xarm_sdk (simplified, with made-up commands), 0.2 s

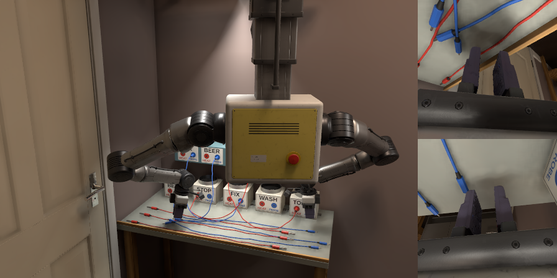R 334 -228 69, -3 -12 -99, 97 -25 0, 21. L 311 374 71, -5 20 -98, -97 -26 0, 21. Base. Camera -1231 137 838, 96 6 -26, 6 -100 -1
right.set_servo_cartesian([334.1, -227.7, 68.8, 179.8, 7.0, 75.2])
right.set_gripper_position(187)
left.set_servo_cartesian([310.6, 373.9, 70.5, 179.9, 11.9, -75.1])
left.set_gripper_position(186)
base.move(0.0, 0.0, 0.0)

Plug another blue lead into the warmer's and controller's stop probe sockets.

right.set_servo_cartesian([321.2, -225.1, 57.4, 179.8, 7.0, 74.7])
left.set_servo_cartesian([318.4, 391.1, 60.6, 179.9, 10.4, -75.1])
